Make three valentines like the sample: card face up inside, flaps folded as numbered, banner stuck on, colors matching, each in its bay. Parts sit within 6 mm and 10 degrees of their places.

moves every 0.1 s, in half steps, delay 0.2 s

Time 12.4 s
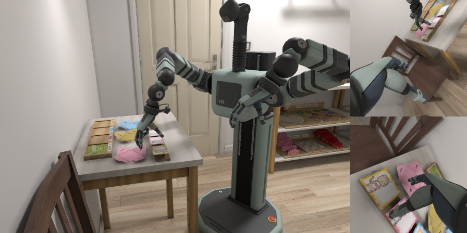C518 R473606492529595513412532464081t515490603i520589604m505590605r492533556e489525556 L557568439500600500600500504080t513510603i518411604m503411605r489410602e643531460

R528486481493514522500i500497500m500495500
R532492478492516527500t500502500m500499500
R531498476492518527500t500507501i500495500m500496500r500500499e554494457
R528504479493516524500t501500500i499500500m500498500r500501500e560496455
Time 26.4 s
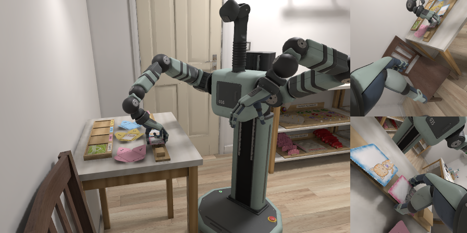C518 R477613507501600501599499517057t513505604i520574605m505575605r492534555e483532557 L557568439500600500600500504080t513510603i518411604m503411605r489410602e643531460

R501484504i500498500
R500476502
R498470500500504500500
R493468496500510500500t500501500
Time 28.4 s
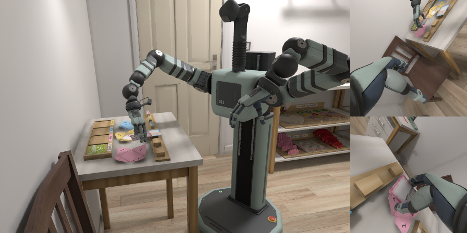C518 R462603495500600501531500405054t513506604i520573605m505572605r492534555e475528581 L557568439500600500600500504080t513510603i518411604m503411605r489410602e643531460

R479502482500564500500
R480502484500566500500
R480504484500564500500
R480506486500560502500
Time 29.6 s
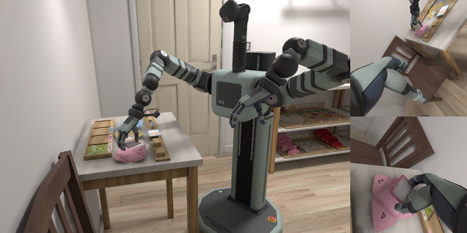C518 R452608486501600501431501428054t513506604i520573605m505572605r492534555e481528566 L557568439500600500600500504080t513510603i518411604m503411605r489410602e643531460

hold
hold
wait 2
R500518502
R500536502
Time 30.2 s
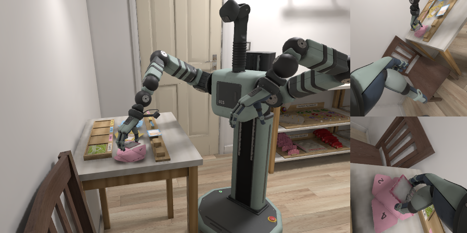C518 R452608486501600501431501428054t513506604i520573605m505572605r492534555e481529565 L557568439500600500600500504080t513510603i518411604m503411605r489410602e643531460

R499542502
R499532502
R500518502
R501504504
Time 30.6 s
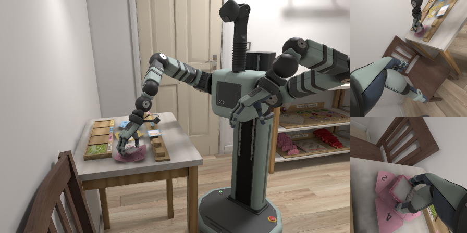C518 R452615486501600501431501428054t513506604i520573605m505572605r492534555e480532564 L557568439500600500600500504080t513510603i518411604m503411605r489410602e643531460

R501498504
hold
Rt500501500
R500498502t500501500i500499500
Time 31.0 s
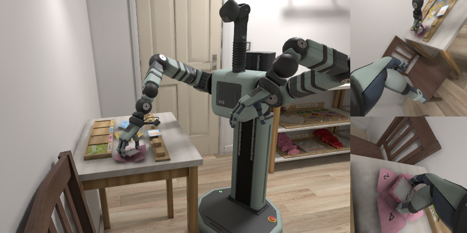C518 R452616486501600501431501428054t513506604i520573605m505572605r492534555e479533564 L557568439500600500600500504080t513510603i518411604m503411605r489410602e643531460

R500496502t500499500i500501500
R500494502m500501500
R500490502t500499500i500502500m500502500
R501488504t500498500
R501482504t500496500i500503500m500504500
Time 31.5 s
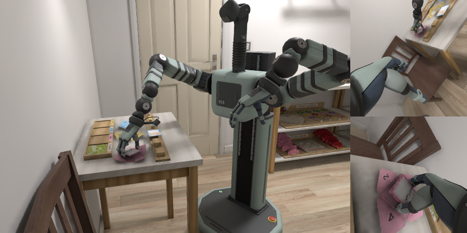C518 R452616486501600501431501428054t513506604i520573605m505572605r492534555e479532564 L557568439500600500600500504080t513510603i518411604m503411605r489410602e643531460

R501474504t500493500i500506500m500507500
R500464502
R500462502r500500501
R500462502
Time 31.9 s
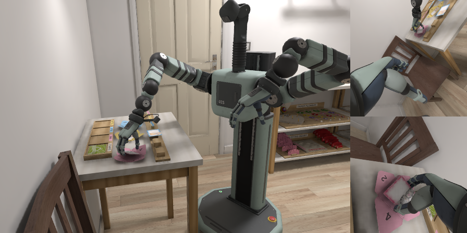C518 R452612486501600501431501428062t512502604i521577605m505576605r492534555e480530564 L557568439500600500600500504080t513510603i518411604m503411605r489410602e643531460

R501476504
Ri499500500
hold
hold
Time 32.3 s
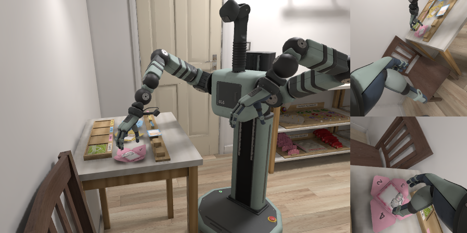C518 R452606486501600501431501428070t512498604i521580605m505580605r492534555e482527566 L557568439500600500600500504080t513510603i518411604m503411605r489410602e643531460

R509492522500506500500t500499500i500501500m500501500
R521484545500514500500
R532484567500522500500
R539492579500526500500e497476542
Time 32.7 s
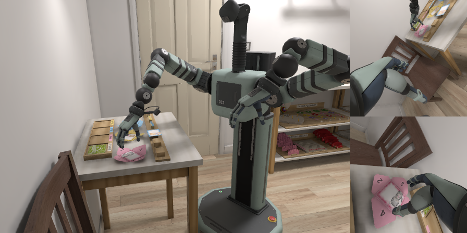C518 R453605488501600501429501430071t512498604i520581605m506581605r492534556e482526567 L557568439500600500600500504080t513510603i518411604m503411605r489410602e643531460

R543498589500530500500
R544500593500534500500
R544500594500534500500
R544500593500532500500
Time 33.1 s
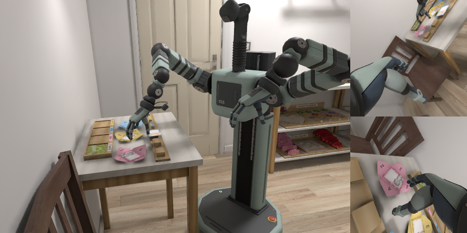C518 R461603505501600501416501445072t512497604i520581605m506581605r492534556e482520576 L557568439500600500600500504080t513510603i518411604m503411605r489410602e643531460

R540502585500530500500
R536504574500526500500
R528508557502520500500
R520510543502514500500
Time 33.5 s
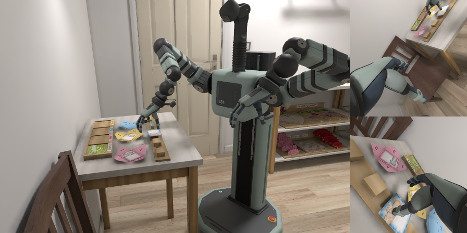C518 R469603523500600500406500465072t512497604i520581605m506581605r492534556e484515582 L557568439500600500600500504080t513510603i518411604m503411605r489410602e643531460

R510506524500508500500
R504502509500504500500
hold
hold
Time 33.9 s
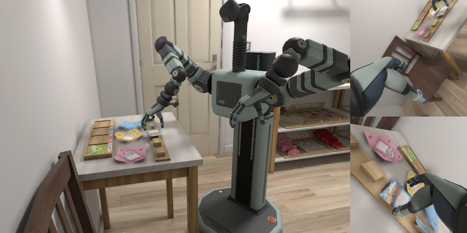C518 R473605530500600501404500474072t512497604i520581605m506581605r492534556e486513583 L557568439500600500600500504080t513510603i518411604m503411605r489410602e643531460

hold
hold
hold
R500500502
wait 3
R500520502e487518489
R502538501500500498500
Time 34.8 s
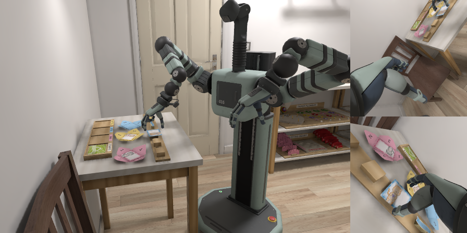C518 R473605530500600501403500474072t512497604i520581605m506581605r492534556e486513582 L557568439500600500600500504080t513510603i518411604m503411605r489410602e643531460

R500542502
R500532502
R501518504
hold
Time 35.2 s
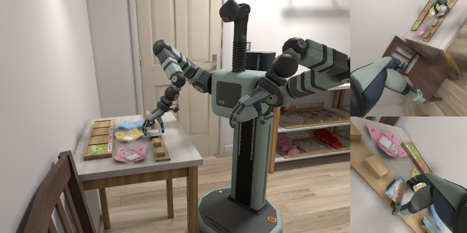C518 R473612530501600501403501474072t512497604i520581605m506581605r492534556e484517579 L557568439500600500600500504080t513510603i518411604m503411605r489410602e643531460

hold
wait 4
R499498502
hold
hold
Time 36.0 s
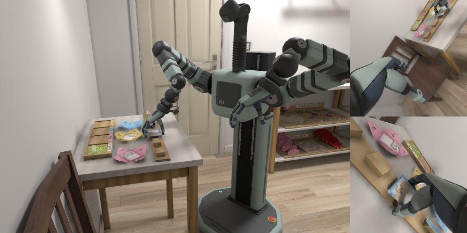C518 R473613530501600501403501474072t512497604i520581605m506581605r492534556e483518578 L557568439500600500600500504080t513510603i518411604m503411605r489410602e643531460

hold
Rt500504500i500495500m500497500
Rt500506500i500494500m500495500
Rt500506500i500494500
Rt500505500i500496500m500495500
Rm500499500
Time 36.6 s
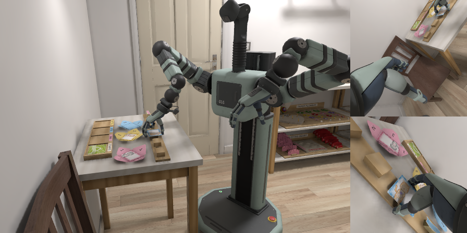C518 R473613530501600501403501474066t512500604i520578605m505579605r492534556e483518578 L557568439500600500600500504080t513510603i518411604m503411605r489410602e643531460

Rt500505500i500497500m500498500r500500498
R500496502t500501500i500499500r500499500
R500492502m500498500r500499500
R500484502r500500501
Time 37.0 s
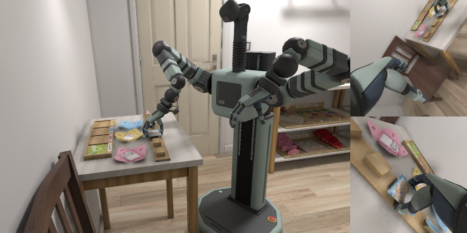C518 R473613530501600501403501474058t512504604i520574605m505575605r492534556e483518578 L557568439500600500600500504080t513510603i518411604m503411605r489410602e643531460

R501476504
R496468509500498500500
R487460522500492500500
R471460542500484500500
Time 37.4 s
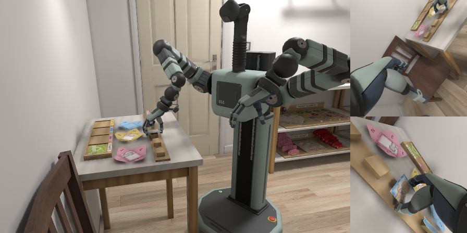C518 R473611530501600501403501474056t512505604i520573605m505574605r492533555e484516580 L557568439500600500600500504080t513510603i518411604m503411605r489410602e643531460

R451470565500476500500
R438482580500468500500e468556665
R432494588500464500500
R432500588500462500500
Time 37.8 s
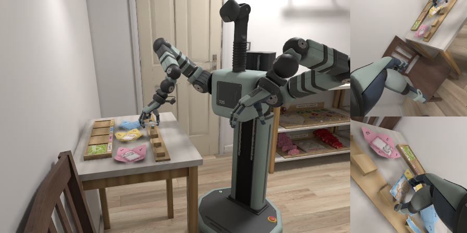C518 R469604535501600501406501467056t512505604i520573605m505574605r492534556e482515598 L557568439500600500600500504080t513510603i518411604m503411605r489410602e643531460

R435500583500462500500e507628646
R440502577500470500500e511634610
R442504577500482502500e515620575
R443506575e518594551
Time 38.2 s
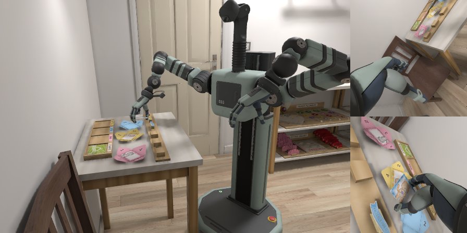C518 R453602554501600500419501441056t512505604i520573605m505574605r492534556e479537633 L557568439500600500600500504080t513510603i518411604m503411605r489410602e643531460

R449510571
R458518559502498500500
R470526540
R485524522
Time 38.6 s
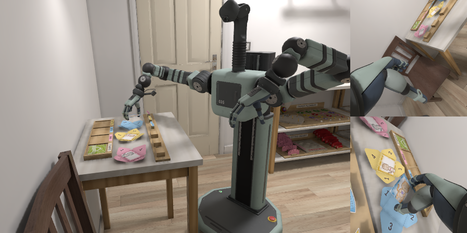C518 R441604569501600500424501435056t512505604i520573605m505574605r492534556e483559646 L557568439500600500600500504080t513510603i518411604m503411605r489410602e643531460

R494512510
hold
hold
hold
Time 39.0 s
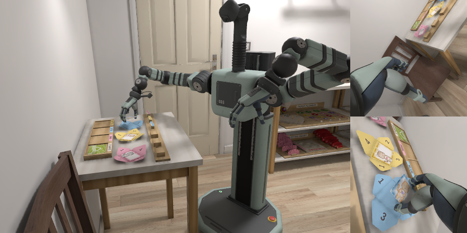C518 R436608575501600501425501434056t512505604i520573605m505574605r492534556e485565648 L557568439500600500600500504080t513510603i518411604m503411605r489410602e643531460

hold
hold
R504498499
hold
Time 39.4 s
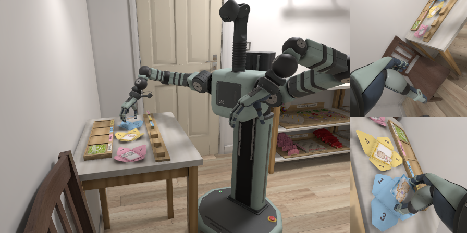C518 R436608575501600501425501434056t512505604i520573605m505574605r492534556e485565648 L557568439500600500600500504080t513510603i518411604m503411605r489410602e643531460

hold
hold
hold
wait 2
R502518501500502500500
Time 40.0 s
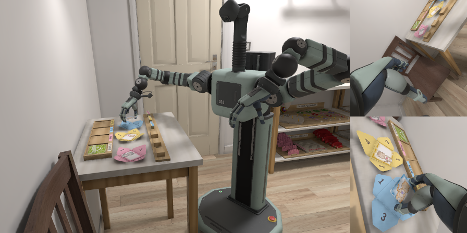C518 R436608575501600501425501434056t512505604i520573605m505574605r492534556e485565648 L557568439500600500600500504080t513510603i518411604m503411605r489410602e643531460

R500534502
R500538502
R500530502
R502516501
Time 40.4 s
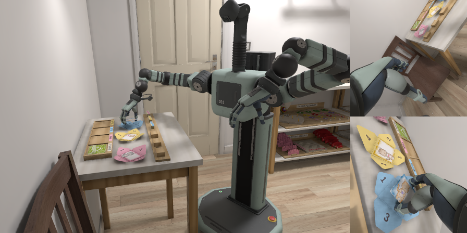C518 R436613575501600501424501435056t512505604i520573605m505574605r492534556e485566648 L557568439500600500600500504080t513510603i518411604m503411605r489410602e643531460

hold
hold
hold
hold
